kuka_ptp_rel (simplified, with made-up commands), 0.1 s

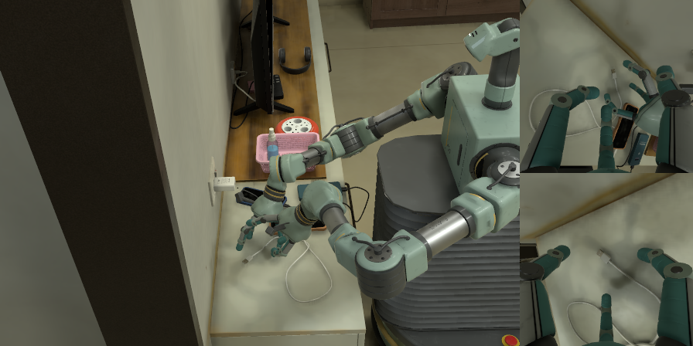R joints 53 10 -52 77 70 -87 -152, 630 23 44, 37 38 -85, -59 -61 -53, 105, tips 0 -66 147, 50 29 147, -50 29 147. L joints 86 39 -97 113 -147 75 38, 567 112 140, 52 -22 -83, 75 -36 56, 68, tips 0 85 146, 18 -10 147, -18 -10 147. Torso joints 25. Base. Camera 507 1217 1280, 6 -77 -63, -100 -2 -7

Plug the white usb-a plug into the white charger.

R: GRIP(71.1)
R: SET_index({index_x -1.1, index_y -0.7, index_z 1.2})
R: SET_middle({middle_x 2.2, middle_y -0.8, middle_z 0.3})
L: GRIP(68.4)
